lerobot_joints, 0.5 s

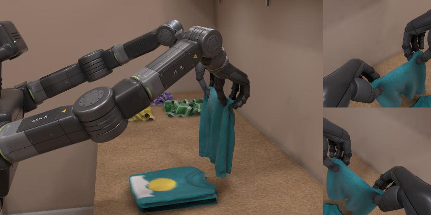R joints 117 25 -76 45 93 -75 14, 703 -170 284, -2 26 -97, 97 23 4, 6, tips 16 40 123, 21 61 126, 4 62 125, -13 57 122, -28 59 109. L joints 120 -1 -81 36 85 -71 38, 697 -47 283, 1 -26 -97, -99 12 -4, 4, tips 16 -41 124, 21 -59 126, 4 -60 126, -12 -53 122, -28 -55 109. Torso joints 183. Base. Camera 318 -1195 576, 19 95 -27, 98 -20 -4
{"right_j1.pos": 117.4, "right_j2.pos": 24.5, "right_j3.pos": -76.3, "right_j4.pos": 45.4, "right_j5.pos": 93.4, "right_j6.pos": -75.3, "right_j7.pos": 14.1, "right_grip.pos": 7, "right_thumb_x.pos": 16.1, "right_thumb_y.pos": 40.4, "right_thumb_z.pos": 123.3, "right_index_x.pos": 21.0, "right_index_y.pos": 61.0, "right_index_z.pos": 125.7, "right_middle_x.pos": 3.7, "right_middle_y.pos": 62.5, "right_middle_z.pos": 125.1, "right_ring_x.pos": -13.0, "right_ring_y.pos": 56.9, "right_ring_z.pos": 121.5, "right_little_x.pos": -27.6, "right_little_y.pos": 59.0, "right_little_z.pos": 109.1, "left_j1.pos": 120.2, "left_j2.pos": -0.9, "left_j3.pos": -81.1, "left_j4.pos": 36.5, "left_j5.pos": 85.4, "left_j6.pos": -71.1, "left_j7.pos": 38.0, "left_grip.pos": 4, "left_thumb_x.pos": 15.6, "left_thumb_y.pos": -40.6, "left_thumb_z.pos": 124.0, "left_index_x.pos": 21.2, "left_index_y.pos": -59.3, "left_index_z.pos": 126.0, "left_middle_x.pos": 3.9, "left_middle_y.pos": -59.9, "left_middle_z.pos": 125.5, "left_ring_x.pos": -12.5, "left_ring_y.pos": -53.2, "left_ring_z.pos": 121.5, "left_little_x.pos": -27.8, "left_little_y.pos": -55.1, "left_little_z.pos": 109.1, "t1.pos": 182.7, "forward.pos": 0.0, "left.pos": 0.0, "turn_left.pos": 0.0}

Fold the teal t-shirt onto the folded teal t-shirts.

{"right_j1.pos": 115.3, "right_j2.pos": 38.2, "right_j3.pos": -78.9, "right_j4.pos": 72.0, "right_j5.pos": 91.1, "right_j6.pos": -68.0, "right_j7.pos": 26.8, "right_grip.pos": 0, "right_thumb_x.pos": 16.2, "right_thumb_y.pos": 51.8, "right_thumb_z.pos": 119.3, "right_index_x.pos": 20.6, "right_index_y.pos": 51.2, "right_index_z.pos": 122.8, "right_middle_x.pos": 3.7, "right_middle_y.pos": 59.4, "right_middle_z.pos": 124.0, "right_ring_x.pos": -12.9, "right_ring_y.pos": 56.3, "right_ring_z.pos": 121.3, "right_little_x.pos": -27.6, "right_little_y.pos": 58.0, "right_little_z.pos": 109.1, "left_j1.pos": 120.2, "left_j2.pos": 11.1, "left_j3.pos": -86.5, "left_j4.pos": 66.1, "left_j5.pos": 79.9, "left_j6.pos": -66.8, "left_j7.pos": 57.5, "left_grip.pos": 0, "left_thumb_x.pos": 17.0, "left_thumb_y.pos": -58.2, "left_thumb_z.pos": 116.7, "left_index_x.pos": 20.3, "left_index_y.pos": -47.0, "left_index_z.pos": 121.6, "left_middle_x.pos": 4.2, "left_middle_y.pos": -54.5, "left_middle_z.pos": 123.5, "left_ring_x.pos": -12.4, "left_ring_y.pos": -53.1, "left_ring_z.pos": 121.3, "left_little_x.pos": -27.8, "left_little_y.pos": -54.6, "left_little_z.pos": 109.1, "t1.pos": 182.6, "forward.pos": 0.0, "left.pos": -0.1, "turn_left.pos": 0.0}
